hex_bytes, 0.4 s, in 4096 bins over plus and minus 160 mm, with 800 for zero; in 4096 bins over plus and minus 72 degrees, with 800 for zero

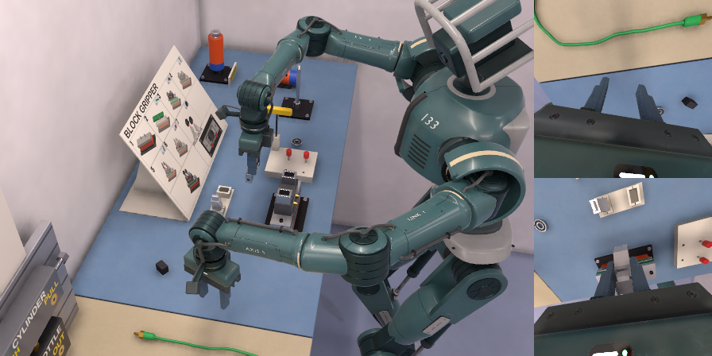R -16 992 1134, 0 100 0, 23 0 97, 23. L -95 1070 795, 1 100 0, -84 1 55, 46. Base. Camera 1161, 1 67 74, 100 -2 0

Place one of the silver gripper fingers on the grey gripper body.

5E970D649801802394FFF800800800800800800959800800800
